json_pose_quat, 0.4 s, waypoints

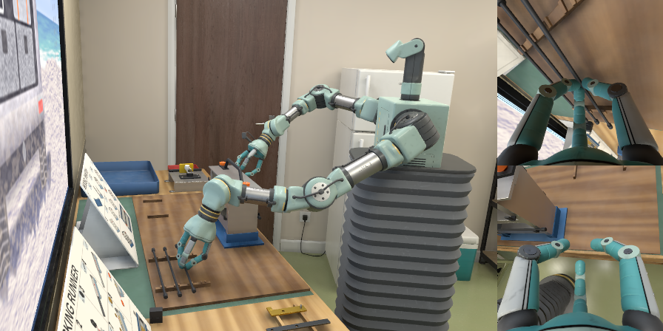R 621 -216 165, 50 50 -71, 6 -84 -54, 38, tips 0 -27 146, 23 14 146, -24 14 146. L 704 437 38, 38 18 -91, -82 -38 -42, 2, tips 0 12 147, 6 -5 146, -6 -5 146. Base. Camera 418 1550 611, 10 -97 -23, -99 -11 4
{"right": {"position": [0.621, -0.216, 0.165], "rotation": [0.281, -0.923, 0.045, -0.259], "gripper": 0.038, "thumb": [0.000, -0.027, 0.146], "index": [0.023, 0.014, 0.146], "middle": [-0.024, 0.014, 0.146]}, "left": {"position": [0.704, 0.437, 0.038], "rotation": [0.182, -0.823, 0.525, -0.116], "gripper": 0.002, "thumb": [0.000, 0.012, 0.147], "index": [0.006, -0.005, 0.146], "middle": [-0.006, -0.005, 0.146]}, "base": [0.000, 0.000, 0.000]}

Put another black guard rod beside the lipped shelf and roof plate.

{"right": {"position": [0.620, -0.216, 0.165], "gripper": 0.039, "thumb": [0.000, -0.026, 0.146], "middle": [-0.024, 0.015, 0.146]}, "left": {"position": [0.663, 0.403, 0.193], "rotation": [0.268, -0.798, 0.511, -0.176], "gripper": 0.000, "thumb": [0.000, 0.001, 0.141], "index": [-0.005, 0.003, 0.138], "middle": [0.006, 0.004, 0.138]}}
